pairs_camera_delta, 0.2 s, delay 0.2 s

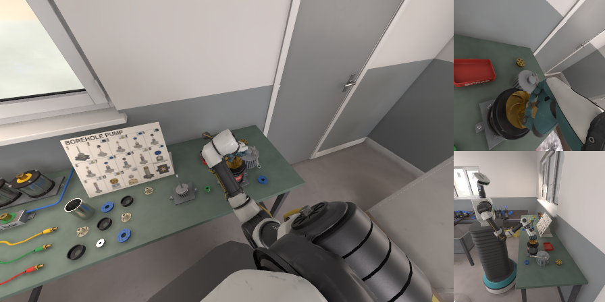R 33 36 730, -1 70 71, 48 -62 62, 2, tips 17 34 106, 18 60 108, 6 43 74, -10 40 66, -21 39 59. Base. Head -35 45. Camera 716, 0 -70 -71

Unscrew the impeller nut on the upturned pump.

position x=+0 y=-1 z=+2 rotation rx=+0.4 ry=-22.0 rz=-22.4 grip=-2 thumb thumb_x=+1 thumb_y=+9 thumb_z=-5 index index_x=+2 index_y=-12 index_z=-6 middle middle_x=+0 middle_y=+0 middle_z=-5 ring ring_x=+0 ring_y=+0 ring_z=-5 little little_x=+1 little_y=+1 little_z=-4 | base forward=+0 left=+0 turn_left=+0.0
